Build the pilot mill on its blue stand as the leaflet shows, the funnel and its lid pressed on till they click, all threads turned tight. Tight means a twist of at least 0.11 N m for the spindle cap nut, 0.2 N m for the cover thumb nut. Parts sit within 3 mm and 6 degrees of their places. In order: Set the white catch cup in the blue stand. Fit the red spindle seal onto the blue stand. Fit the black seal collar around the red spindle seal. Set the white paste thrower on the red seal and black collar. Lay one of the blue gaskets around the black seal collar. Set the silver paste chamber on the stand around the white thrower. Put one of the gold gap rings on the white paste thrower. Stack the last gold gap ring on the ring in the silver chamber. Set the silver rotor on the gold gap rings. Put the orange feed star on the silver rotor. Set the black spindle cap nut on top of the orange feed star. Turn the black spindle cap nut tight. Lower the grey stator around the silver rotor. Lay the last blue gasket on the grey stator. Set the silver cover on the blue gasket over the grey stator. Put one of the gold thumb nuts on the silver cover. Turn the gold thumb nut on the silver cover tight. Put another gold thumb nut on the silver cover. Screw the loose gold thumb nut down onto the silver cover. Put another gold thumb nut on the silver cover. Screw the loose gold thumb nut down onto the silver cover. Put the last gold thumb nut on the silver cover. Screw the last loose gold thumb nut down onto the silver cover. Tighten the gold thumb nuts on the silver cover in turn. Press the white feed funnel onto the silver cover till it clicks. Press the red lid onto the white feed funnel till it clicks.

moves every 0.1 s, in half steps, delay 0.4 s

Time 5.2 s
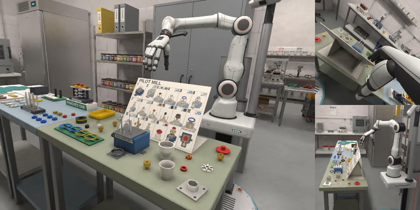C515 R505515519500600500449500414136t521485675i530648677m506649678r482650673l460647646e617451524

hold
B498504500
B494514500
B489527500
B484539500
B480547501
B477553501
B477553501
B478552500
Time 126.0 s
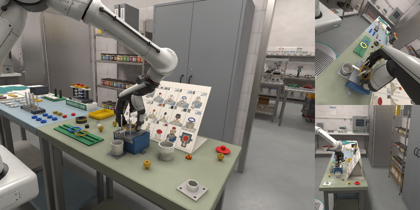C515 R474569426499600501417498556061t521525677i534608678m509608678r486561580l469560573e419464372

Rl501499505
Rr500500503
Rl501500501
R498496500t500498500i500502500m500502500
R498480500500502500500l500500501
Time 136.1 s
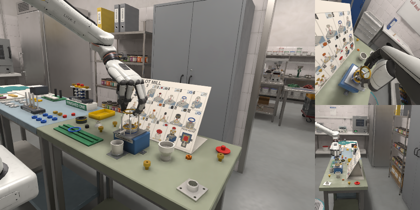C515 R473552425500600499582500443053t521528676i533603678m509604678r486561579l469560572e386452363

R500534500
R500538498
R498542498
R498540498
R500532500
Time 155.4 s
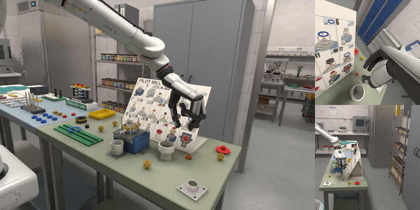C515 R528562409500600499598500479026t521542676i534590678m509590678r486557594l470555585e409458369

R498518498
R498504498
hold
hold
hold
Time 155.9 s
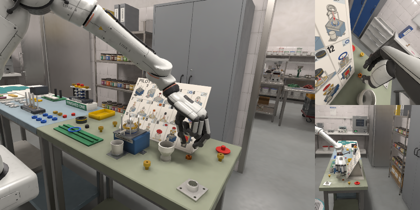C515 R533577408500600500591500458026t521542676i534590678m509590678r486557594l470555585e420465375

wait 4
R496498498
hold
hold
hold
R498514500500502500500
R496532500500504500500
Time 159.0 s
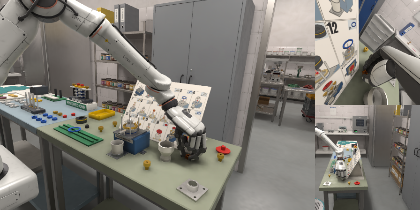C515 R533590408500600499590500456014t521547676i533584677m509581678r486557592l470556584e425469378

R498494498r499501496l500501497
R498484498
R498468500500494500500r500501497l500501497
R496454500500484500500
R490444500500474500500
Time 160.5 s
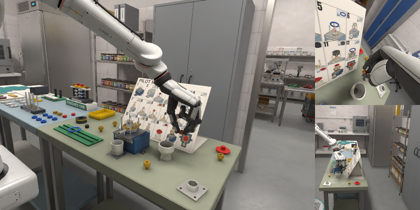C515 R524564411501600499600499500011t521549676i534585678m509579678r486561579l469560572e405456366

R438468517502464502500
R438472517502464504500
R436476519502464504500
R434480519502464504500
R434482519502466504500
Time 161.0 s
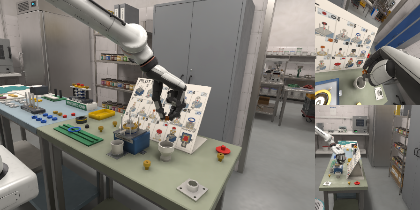C515 R510554415502600499595499531011t521549676i534585678m509579678r485561579l469560572e391452359

R432488519502466504500
R430494521500464504500
R436504519500466504500
R444514517502472504500
R456524513502482504500
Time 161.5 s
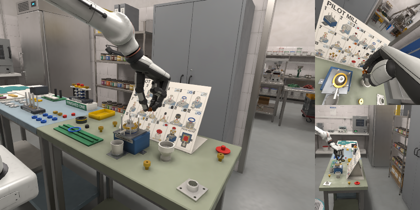C515 R491547420502600500577499563011t521549676i534585678m509579678r485561579l469560572e379451353

R472530510
R486524504500498502500
R494512500
R498502500t503508498i498493498
R500500500502500502500
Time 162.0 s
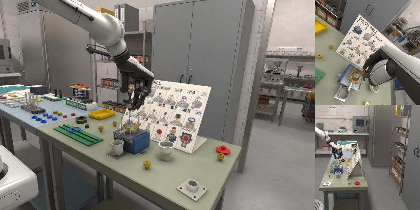C515 R476548425501600500557499582011t521549676i534585678m509579678r485561579l469560572e373451350

hold
hold
hold
hold
hold
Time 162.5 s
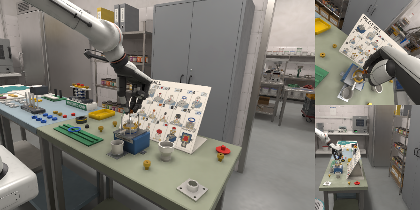C515 R474552426500600500557499582011t522549676i534585678m509579678r485561579l469560572e374451351

hold
R500500500
hold
hold
Rt501508498m500499500
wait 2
R500504498
R500510498
R500516498
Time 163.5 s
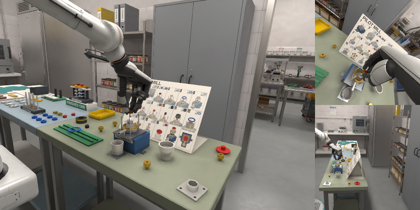C515 R474552426500600501557499582011t522549676i534585678m509579678r485561579l469560572e374451351

R500520500
R498526500
R498530500
R500524498
R500516498
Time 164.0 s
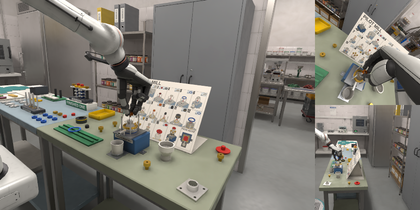C515 R474554425500600501557499582011t522549676i534585678m509579678r485561579l469560572e375451351

hold
hold
hold
hold
R500500500t501507498i499495498m500501500
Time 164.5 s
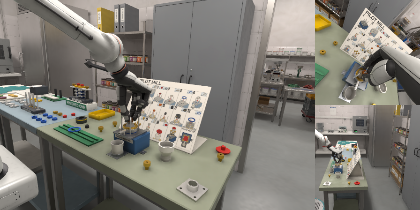C515 R474560425500600501556499583011t522548677i533584678m509579678r485561579l469560572e377451352

Rt500502499i500498499m500501500
Rt500499500i500501500
Rt500499500i500502500m500501500
Rt501499500i500502500m500503500
Rt501498500i500503500m500504500
Rt501496500i500504500m500508501r500499502l500499502
Ri500504501m500512502l500500504
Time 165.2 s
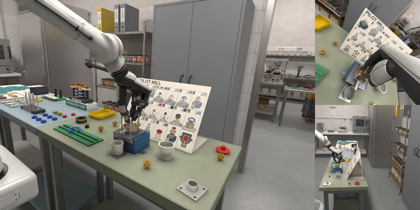C515 R474560426500600501556499583013t521547677i534585678m509579677r485561579l469560572e377451352

R502498500t500499500m500513502r500497508l500498505
Rm500510501r500498505l501497508
Rr501496506
Rr500497505l501500504
Rm500500501l501500502
Ri500498500m500498500r500500503l501500502
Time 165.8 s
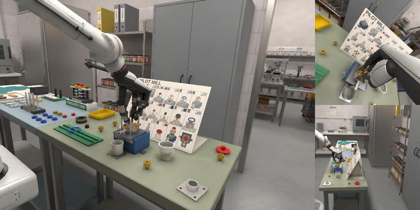C515 R474561426500600501557499582025t522543677i534590678m509588678r486560582l468559575e377451352

Rm500497500r500501502
R500496498m500496499r500501502l501499501
R500482498m500495499r500501502
R498464498t500497500i500503500m500498499
R494452502500496500500r500501501
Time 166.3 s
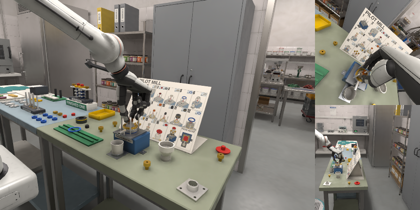C515 R474560426500600501556499583028t522543677i534590678m509595679r486555591l469556583e377451353

R486448510500492500500
R466458525500488500500
R447470541500484500500m500501500
R429482553498480500500
R419490561500476502500
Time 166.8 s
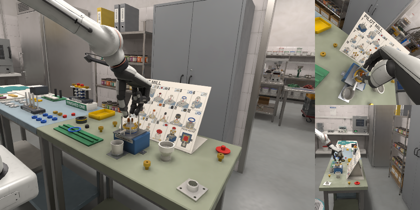C515 R473554426500600501555499583028t522541677i534591678m509591678r486557594l470555584e374451351

R415498565500476502500
R417504565502476502500
R415510563502476502500
R415514563502476502500
R417520563502474502500
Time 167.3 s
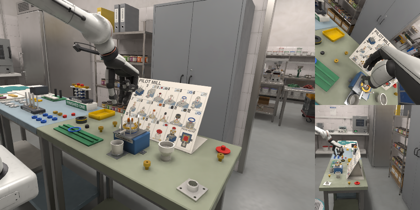C515 R458546438501600500541500591030t522541677i534592678m509592678r486557594l470555584e370452347

R419526563502474502500
R419536561502476502500
R423544559504476502500
R429556553504476504500
R437568547502476504500
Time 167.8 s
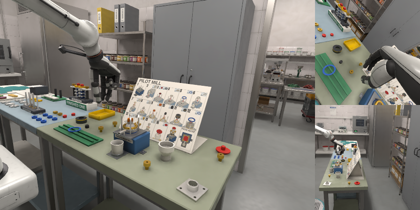C515 R435549455501600499519501598030t522541677i534592678m509592678r486557594l470555584e373451346

R453578533502480502500
R470578522504484502500
R484564510504490502500
R496544504
R500522500
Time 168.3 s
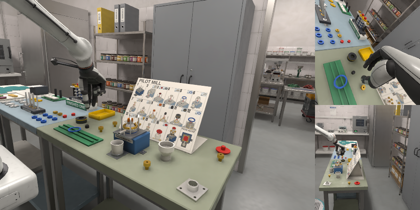C515 R415563471501600499495501600030t522541677i534592678m509592678r486557594l470555584e380451357

hold
hold
hold
hold
hold
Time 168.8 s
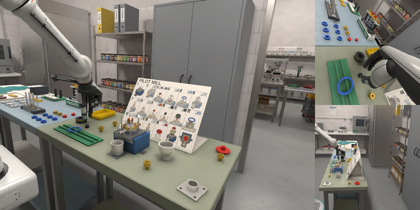C515 R410578474500600500487500599030t522541677i534592678m509592678r486557594l470555584e385453367

hold
R500516498
R500534498
R500546496
R500546496
R502536498
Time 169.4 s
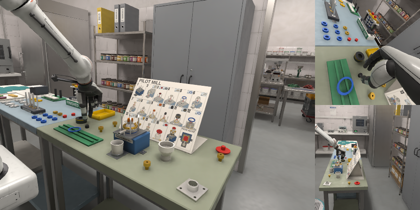C515 R410578474500600500487500599030t522541677i534592678m509592678r486557594l470555584e385452367

R500522500
R500510498
hold
hold
Rt500503500i500496499m500497500
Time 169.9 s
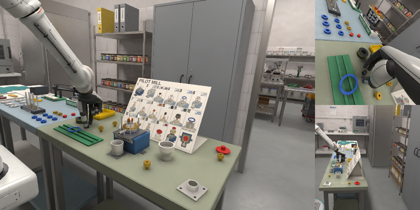C515 R410589474500600500487500599030t522541677i534592678m509592678r486557594l470555584e388454374

Rt500505500i500493499m500495500
Ri500494500m500495500
Rt500505500i500496500m500495500
Rt499505500i500496500m500495500
Rt499505500i500495500m500495500
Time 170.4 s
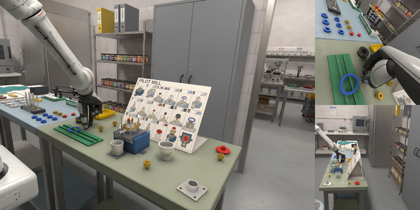C515 R410590474500600500487500599027t522542677i534590678m509591678r486557594l470555584e388454375

Rt500505500i500495500m500495500
Rt500501500i500498500m500498500
Rt500505498m500499499r500500499
Rt500509497i499498499m499497498r500500496l500501497
Rt501512496i499496498m499496497l501500496
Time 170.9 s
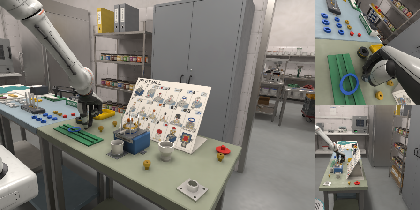C515 R410590474500600500487500599014t521547677i534582678m509583678r486557594l470555584e388454375

Rt501511497r500500496l501501496
Ri499495498m500495498r500500496l501501496
Rr500500496
Rr500501496l500501497
R500498498r499501496l500501497
R500488498
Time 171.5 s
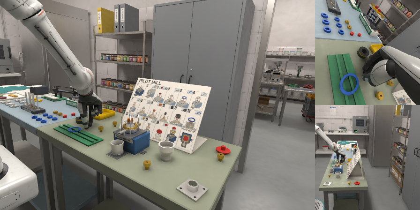C515 R410590474500600500487500599011t522549676i534582678m509582677r486557590l470556581e388454375

R500474498r499501496l500501497
R504452496500498500500
R510436492500494500500
R522420482500492500500r500502498l500501499
R534408473500492500500
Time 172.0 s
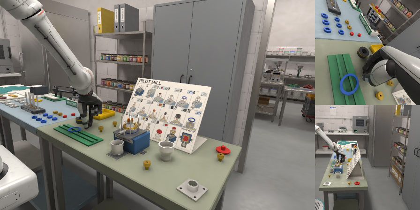C515 R410589474500600500487500599011t521549676i534581678m509582677r486557584l470558575e388454374

R549412461500492500500
R561422453498492502500r500502499
R569434447498492502500
R575442443498490500500
R577450439496490500500
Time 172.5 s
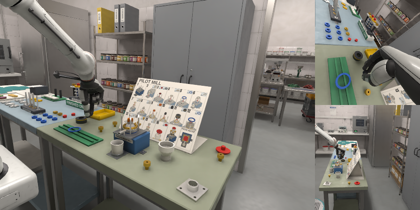C515 R415571471500600501482499598011t521549676i534581678m509582677r486559580l469560573e383452362

R579456439496490500500
R583462437498490500500
R585470435498492500500
R585476433496492502500
R585480433496490500500
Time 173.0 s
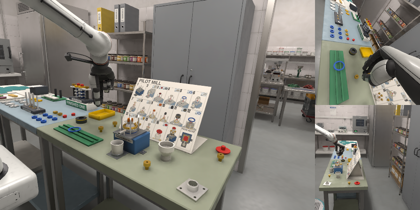C515 R433553457500600502474498596011t521549676i534581678m509582677r486561579l469560573e381451356

R585490435496490500500
R583498435496492500500
R573512443498494500500
R557524455498494500500
R536532471
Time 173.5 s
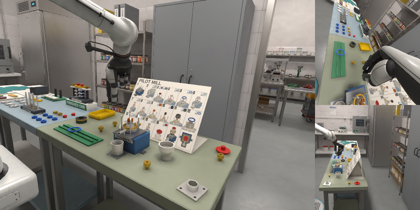C515 R456545440500600502465498594011t521549676i534581678m509582677r486561579l469560573e388452358

R520530484
R506518494
hold
hold
hold
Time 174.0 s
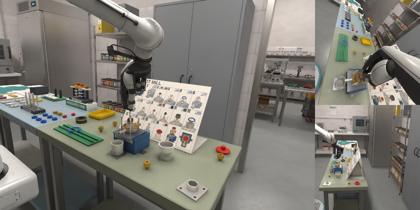C515 R473549426499600502460498592011t521549676i534581678m509582677r486561579l469560573e400454361

hold
hold
hold
R498504500
R498508500
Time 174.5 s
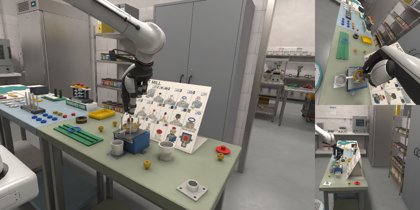C515 R474552426499600501460499592011t521549676i534581678m509582677r486561579l469560573e401455362

R498514498
R500518498
R500516498
R498510500
R498504500
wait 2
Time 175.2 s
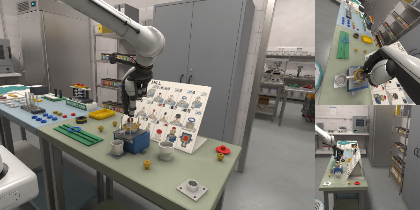C515 R474555426499600501460499592011t521549676i534581678m509582677r486561579l469560573e402455362

R500502500500514500500
R500502500500530500500
R498500500500546500500t500510498m500496499
R498500500500560498500
R498502500500566498500
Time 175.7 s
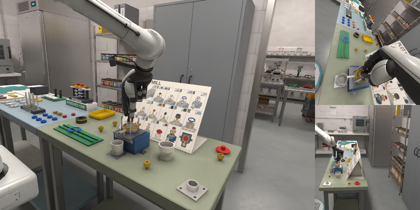C515 R474556426499600501460499592011t522549676i534581678m509582677r486561579l469560573e403455362

R498502500502564498500
R498502500500564498500
R498502500500562498500
R498502500500552498500
R500502500500538496500t501508498i499496499
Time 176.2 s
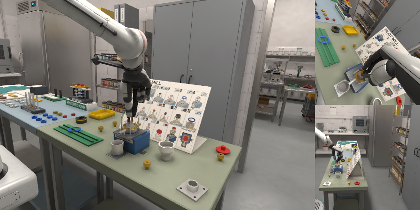C515 R474556426499600501511500599011t521549677i534581678m509582678r486561579l469560573e390452357

R500502500500522496500t501503499i500498499m500498499
R500502500500508498500t500499500i500501500m500501500
Rt500499500m500501500
Rt500499500i500502500m500502500
Rt500498500i500503500m500503500
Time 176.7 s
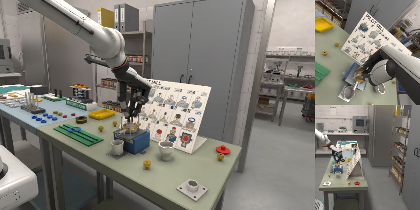C515 R473557426500600501555499583011t520549677i534581678m509582678r486561579l469560573e376451352

Rt500496500i500505500m500505500r500499501l500499501
Rr500498506l501497504
Rt501499500i500504501r500498505l502496506
Rr500498509l501498507
R500496500i500503501m500501500r500500506l500499504
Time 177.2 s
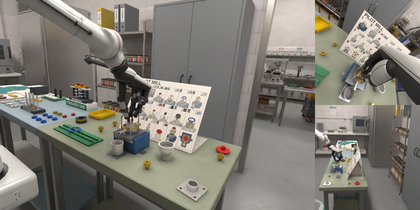C515 R473557426500600501557499582018t520546677i534584678m509585678r486561579l469560573e375451352

R500486500r499501505
R498476500i500502500r500500503l501500502
R498472500l501500502
R500472498i500499500r500499502l501500503
R500482498i500499500r500499502
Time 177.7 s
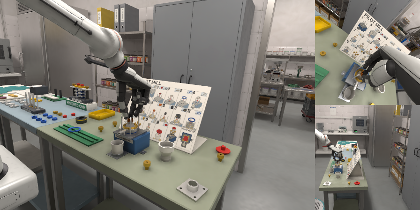C515 R474556426500600501557499582023t521544677i534589678m509589678r486558590l469556581e375451352

Rl500500502
hold
hold
hold
Rt500495501i500507502m499496497
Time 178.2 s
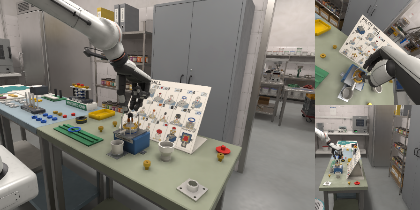C515 R473551426500600501557499582024t521544677i534589678m509589678r486557594l470555584e373451350

Rt500478503i498526504m498481482
Rt500458502i495544502m499471456
Rt501451497i491547496m500482444
Rt501464495i492531494m501496454
Ri493514496m501501475
Rm501500490
hold
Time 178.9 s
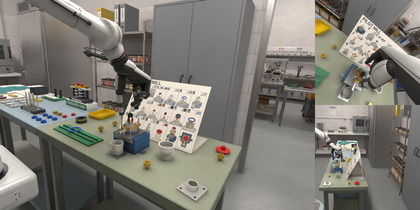C515 R473551426500600501557499582062t521511680i530627682m507562643r486557594l470555585e373451350

hold
Rt500508501i500489502
Rt500514501i500483502
Rt500514500i500483501
Rt500512500i500487500
Rt499512500i499488500
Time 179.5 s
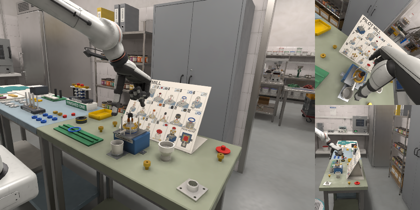C515 R473551426500600501557499582099t522485675i522648676m509562606r486557594l470555585e373451350

Rt499514500i499487500
Rt500512500i500488500
Rt500511500i500488500
Rt500511500i500488500
Rt500510500i500488500
